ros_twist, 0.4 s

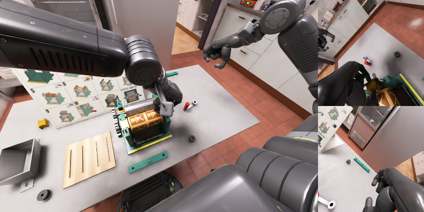R 431 -435 1010, 0 0 -100, 99 16 0, 18, tips 17 24 107, 17 69 108, 6 44 74, -10 40 66, -21 39 59. L 335 -167 942, 11 13 -99, 0 99 13, 11, tips 17 -28 107, 18 -64 108, 6 -45 63, -10 -43 56, -22 -42 51. Base. Camera 140 -36 1265, 53 -29 -80, -40 -91 6

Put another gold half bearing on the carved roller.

right_twist: {linear: {x: 0.000, y: 0.000, z: 0.000}, angular: {x: 0.00, y: 0.00, z: 0.00}}
right_gripper: {position: 0.018}
right_thumb: {thumb_x: 0.000, thumb_y: 0.000, thumb_z: 0.000}
right_index: {index_x: 0.000, index_y: 0.000, index_z: 0.000}
right_middle: {middle_x: 0.000, middle_y: 0.000, middle_z: 0.000}
right_ring: {ring_x: 0.000, ring_y: 0.000, ring_z: 0.000}
right_little: {little_x: 0.000, little_y: 0.000, little_z: 0.000}
left_twist: {linear: {x: -0.007, y: 0.004, z: -0.003}, angular: {x: 0.00, y: 0.00, z: 0.00}}
left_gripper: {position: 0.000}
left_thumb: {thumb_x: 0.000, thumb_y: 0.000, thumb_z: 0.000}
left_index: {index_x: 0.000, index_y: 0.000, index_z: 0.000}
left_middle: {middle_x: 0.000, middle_y: 0.000, middle_z: 0.000}
left_ring: {ring_x: 0.000, ring_y: 0.000, ring_z: 0.000}
left_little: {little_x: 0.000, little_y: 0.000, little_z: 0.000}
cmd_vel: {linear: {x: 0.000, y: 0.000}, angular: {z: 0.000}}
